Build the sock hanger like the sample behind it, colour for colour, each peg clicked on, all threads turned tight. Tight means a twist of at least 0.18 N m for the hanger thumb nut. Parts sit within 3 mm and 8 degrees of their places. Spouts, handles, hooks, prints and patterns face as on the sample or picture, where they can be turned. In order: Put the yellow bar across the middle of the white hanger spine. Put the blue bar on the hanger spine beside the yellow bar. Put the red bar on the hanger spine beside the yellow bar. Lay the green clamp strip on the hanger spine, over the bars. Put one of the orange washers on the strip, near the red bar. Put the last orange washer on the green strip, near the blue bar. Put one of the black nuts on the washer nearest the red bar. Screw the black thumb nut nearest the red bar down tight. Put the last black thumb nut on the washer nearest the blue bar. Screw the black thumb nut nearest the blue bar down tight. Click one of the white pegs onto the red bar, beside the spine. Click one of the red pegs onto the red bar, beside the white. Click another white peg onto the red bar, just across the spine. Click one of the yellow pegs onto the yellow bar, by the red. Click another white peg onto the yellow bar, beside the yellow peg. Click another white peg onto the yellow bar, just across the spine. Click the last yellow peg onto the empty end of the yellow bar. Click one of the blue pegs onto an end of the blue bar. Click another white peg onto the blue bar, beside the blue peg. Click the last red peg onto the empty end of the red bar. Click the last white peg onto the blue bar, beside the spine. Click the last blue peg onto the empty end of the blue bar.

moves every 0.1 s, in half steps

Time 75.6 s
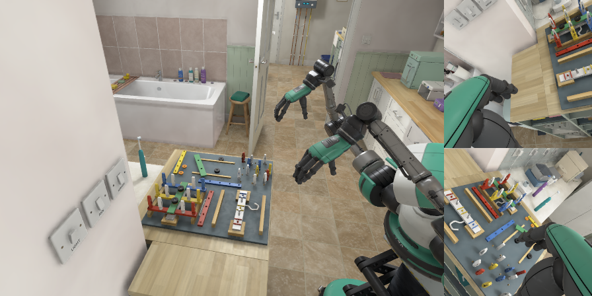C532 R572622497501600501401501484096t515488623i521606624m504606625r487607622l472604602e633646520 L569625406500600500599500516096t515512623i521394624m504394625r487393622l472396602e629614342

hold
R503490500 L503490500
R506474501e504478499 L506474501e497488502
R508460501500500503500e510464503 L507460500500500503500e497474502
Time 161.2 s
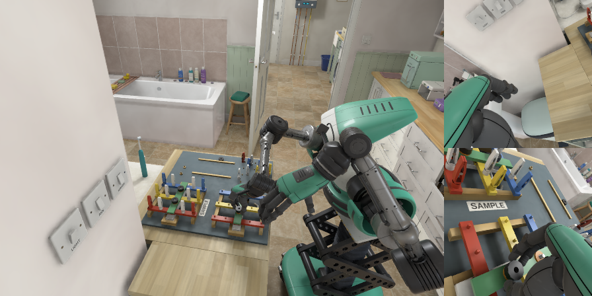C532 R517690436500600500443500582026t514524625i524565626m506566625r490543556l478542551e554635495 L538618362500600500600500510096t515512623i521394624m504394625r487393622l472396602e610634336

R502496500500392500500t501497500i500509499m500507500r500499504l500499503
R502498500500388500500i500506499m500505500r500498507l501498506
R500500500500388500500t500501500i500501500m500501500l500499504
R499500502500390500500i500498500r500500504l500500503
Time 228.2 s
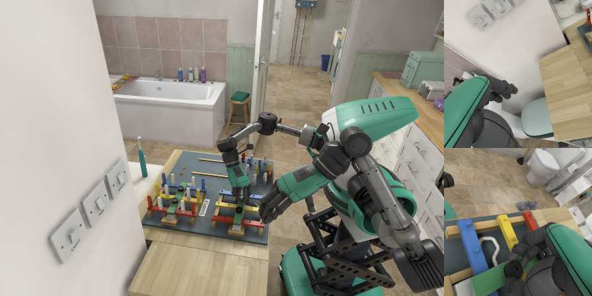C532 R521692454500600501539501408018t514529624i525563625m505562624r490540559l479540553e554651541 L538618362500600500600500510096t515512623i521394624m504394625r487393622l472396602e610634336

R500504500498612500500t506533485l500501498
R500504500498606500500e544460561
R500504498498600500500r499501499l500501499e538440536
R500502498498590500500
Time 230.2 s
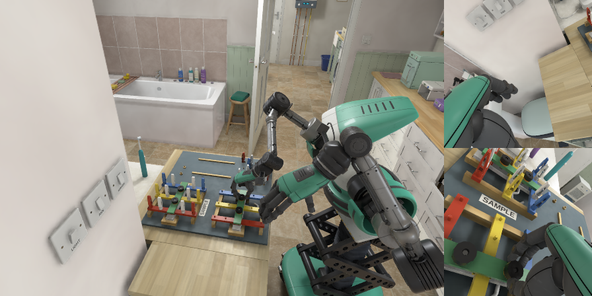C532 R521692455500600500410500543018t512529623i525561625m506562625r490543556l478542551e561621526 L538618362500600500600500510096t515512623i521394624m504394625r487393622l472396602e610634336

R500504500500538500500
R500504500502526500500t512534485
R500502500502520500500e500494475
R500502500500518498500
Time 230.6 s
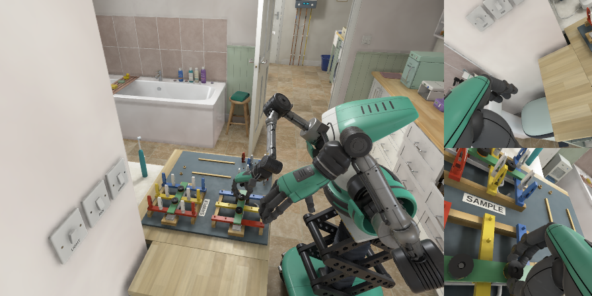C532 R521692455500600501418499558018t512529623i525561625m506563625r490543556l478542551e560620520 L538618362500600500600500510096t515512623i521394624m504394625r487393622l472396602e610634336

R500502500500520498500e501494479
R500504500502520500500t509523492i497488496m499489496
R500504500502518500500t502506499i499497499m500497499
R500504500500518500500t500499500i500501500m500501500
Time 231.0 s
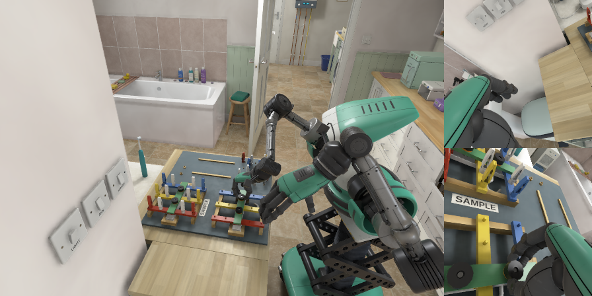C532 R521692455500600501428499569019t510528624i525562625m506563625r490543556l478542551e560619517 L538618362500600500600500510096t515512623i521394624m504394625r487393622l472396602e610634336

R500504500500520500500t501499500i500502500m500501500
R502502500500520498500t502498500i500502500m500502500
R502500500500518498500t502498500i500503500m500502500
R502498500500518500500t502495500i500507500m500506500r500499502l500499501
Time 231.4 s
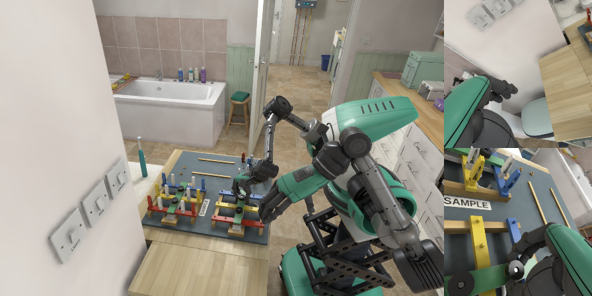C532 R521692455500600500438500579025t512525624i525565625m506566625r490543556l478542551e559620514 L538618362500600500600500510096t515512623i521394624m504394625r487393622l472396602e610634336

R502498500500516500500t503496501i499507500m500506500r500500504l501497503
R500496500500498500500t502498501m500504500r500499503l501498506
R498496500500452500500t502500500m500501500r500498506l500499503e508490533
R500496502500410500500t501501500i499500500r500498505l500500502
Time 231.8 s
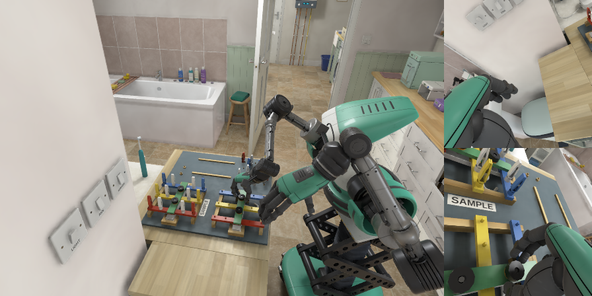C532 R521692454500600501425500566034t514523624i525571625m506571625r490541562l478540555e560620515 L538618362500600500600500510096t515512623i521394624m504394625r487393622l472396602e610634336

R500496502500392500500r500499505l500500502e517496593
R500498502500390500500r500500502
R502500500500388500500r500500502e520524604
R502500500500388500500l500500502
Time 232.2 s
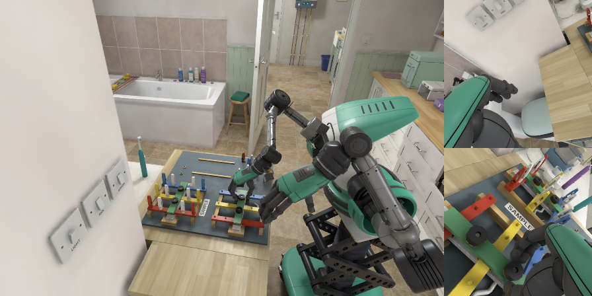C532 R521692454501600501400501500033t514523624i524571625m506571625r490540565l478540557e563622536 L538618362500600500600500510096t515512623i521394624m504394625r487393622l472396602e610634336

R500498500498392500500e519548590
R498498500498396500500
R500498500498402500500l501500501e509546551
R500500500498408500500
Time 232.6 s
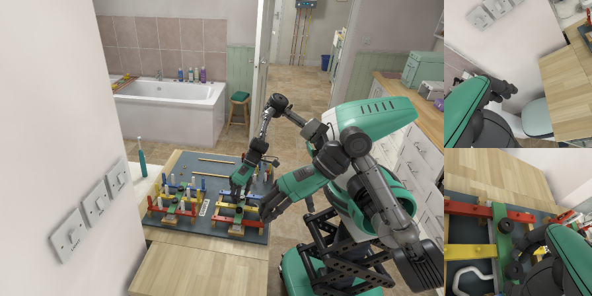C532 R521691454500600502434501425033t514523624i524571625m506571625r490540566l479540559e566632551 L538618362500600500600500510096t515512623i521394624m504394625r487393622l472396602e610634336

R498498500498408500500l501499501e485566520
R498500500500406498500e471582501
R498500500500402498500
R500500500500396498500
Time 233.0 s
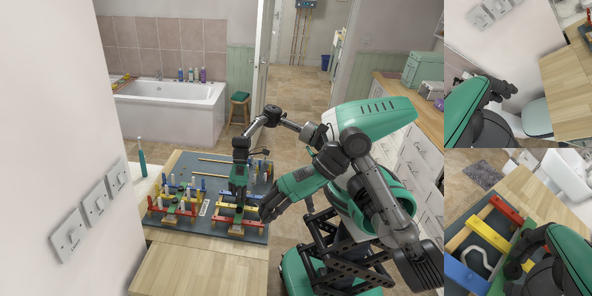C532 R521691454500600502489502401033t514523624i524571625m506571625r490540566l479539560e561646551 L538618362500600500600500510096t515512623i521394624m504394625r487393622l472396602e610634336

R500500500500390500500e457536437
R502500500500388500500
R500500500500388500500e460514407
R500500500500388500500
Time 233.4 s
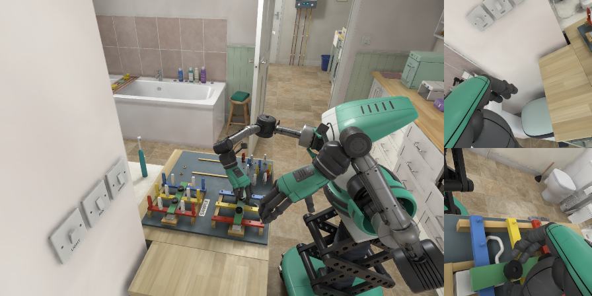C532 R521691454500600501565501424033t515523624i524571625m506571625r490540566l479539560e552652536 L538618362500600500600500510096t515512623i521394624m504394625r487393622l472396602e610634336

R500500498500388500500t500504500i500496500m500496500e475498393
R502502500502388500500m500495500
R502498500504406501500t500504500i500496500m500495500e492488409
R500498500504448501500t500504500i500496500m500495500
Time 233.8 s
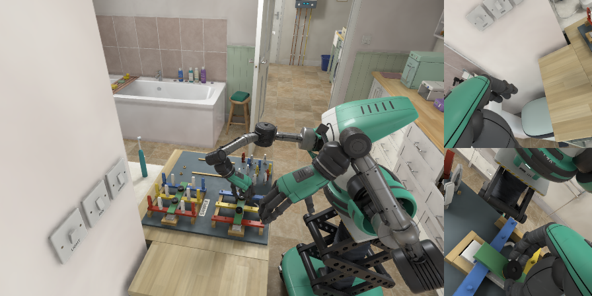C532 R521691454501600499600499491026t515526624i524567625m506566625r490540566l479539560e548652515 L538618362500600500600500510096t515512623i521394624m504394625r487393622l472396602e610634336

Rt500499500i500496500m500495500
Ri500496500m500495500
R500500502500500502500t501505499i500498499m500498499
Rt502520494i499492497m500492496r500500498l500501498
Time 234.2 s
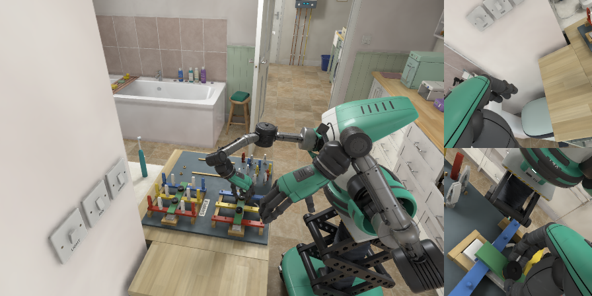C532 R521691454500600500600500499023t515526624i524564625m506563626r490540566l479539560e548651513 L538618362500600500600500510096t515512623i521394624m504394625r487393622l472396602e610634336

Rt503532488i498487495m499487493r500500497l500500497
Rt502525492i498489497m499489495l501500497
Rt502524492i498488496m500488495r500500497l501500497
Rt503525491r500500497
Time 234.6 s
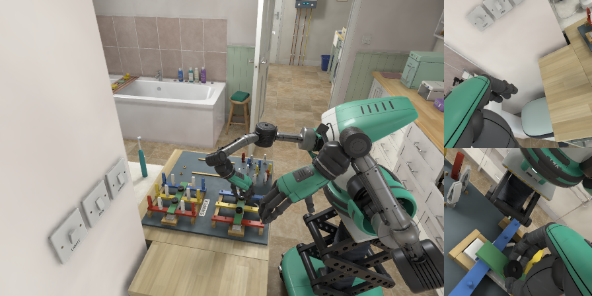C532 R521691454500600500600500499019t515529624i524564625m506563625r490540562l479539556e548651513 L538618362500600500600500510096t515512623i521394624m504394625r487393622l472396602e610634336

R500498502t503526491i498487496r500500497l500500498
Rt503527490m499487494r500500497l500500498
Rt503529489i497486495m499486494l500500498
Rm499486493r500501497l500501498
Rt503530488i497485495m500485493l500501498
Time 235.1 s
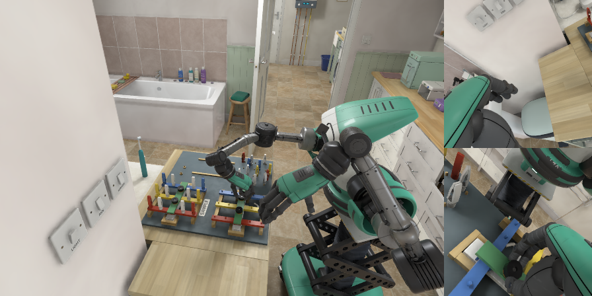C532 R521691454500600500600500499019t515529624i524564625m506563625r491540559l479539553e548651513 L538618362500600500600500510096t515512623i521394624m504394625r487393622l472396602e610634336

R500500502500518500500
R500500502500540500500t504531487i498484494r499501499l500501499
R500502502500552500500t505533486i498483494m499483492r499501499l500501499e503502547
R500504500500556500500
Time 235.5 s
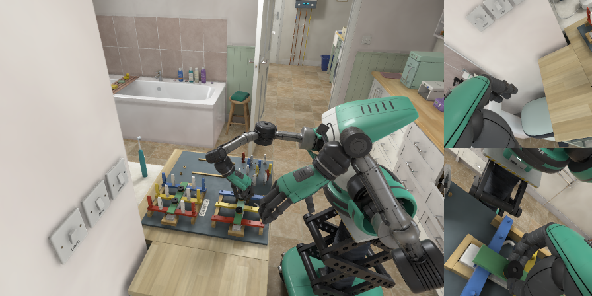C532 R521691455500600501597500475018t511530624i524562625m507564625r490541557l478541551e549652519 L538618362500600500600500510096t515512623i521394624m504394625r487393622l472396602e610634336

R500502500500556500500t509533486r500501499l500501499
R500504498500554500500t512533486i496486495
R498504499500542500500e511498543
R498502499498530500500t514534485m499481491r500501499
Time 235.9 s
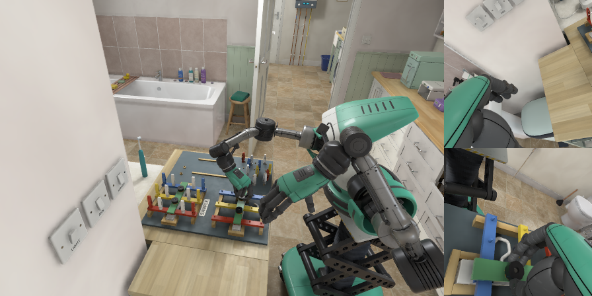C532 R521691455501600501582500442018t508530623i524561625m507564625r490542556l478542551e550652529 L538618362500600500600500510096t515512623i521394624m504394625r487393622l472396602e610634336

R500500498500490500500
Rt516534485i497486494m498481491
hold
hold
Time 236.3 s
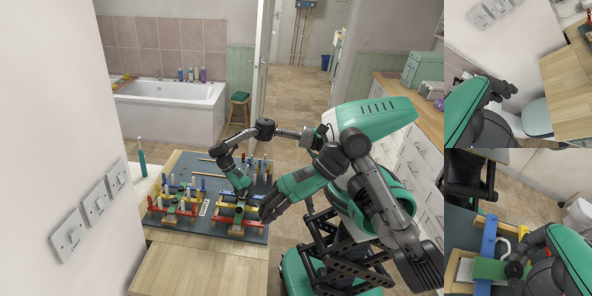C532 R521691455501600501584500446018t511530624i524563625m506564625r490543555l478542550e550652528 L538618362500600500600500510096t515512623i521394624m504394625r487393622l472396602e610634336

hold
R500502498500492500500t508519494i499491497m500489496
R500502498500486500500t501502500i500499500m500499500
R500500498500486500500t500499500i500501500m500501500
